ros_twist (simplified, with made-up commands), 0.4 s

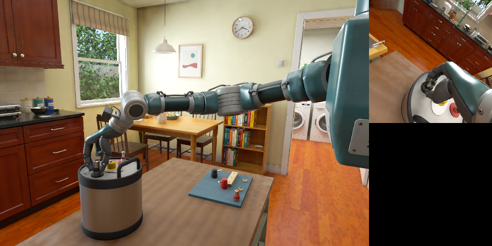R 694 47 1038, -3 15 -99, 98 19 0, 17, tips 12 31 123, 24 62 125, 6 64 125, -10 41 57, -21 41 52. Base. Camera 147 521 1310, 46 -87 -19, -88 -47 2

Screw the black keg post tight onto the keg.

twist: {linear: {x: 0.001, y: 0.003, z: 0.000}, angular: {x: 0.00, y: 0.00, z: -0.37}}
gripper: {position: 0.002}
thumb: {thumb_x: 0.002, thumb_y: 0.005, thumb_z: -0.003}
index: {index_x: -0.001, index_y: -0.003, index_z: 0.001}
middle: {middle_x: 0.000, middle_y: 0.000, middle_z: 0.000}
ring: {ring_x: -0.002, ring_y: 0.002, ring_z: -0.001}
little: {little_x: -0.001, little_y: 0.003, little_z: -0.002}
cmd_vel: {linear: {x: 0.000, y: 0.000}, angular: {z: 0.000}}
